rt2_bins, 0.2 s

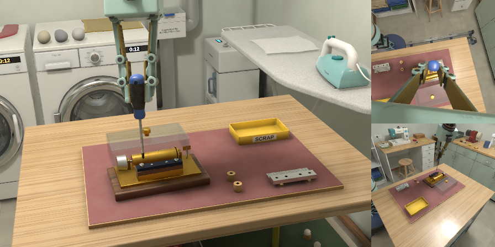R 660 -479 256, 6 33 -94, 96 -28 -4, 30. Camera 755 580 652, -17 -90 -41, -98 20 -3

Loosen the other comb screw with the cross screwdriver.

0 122 129 128 128 128 65 254
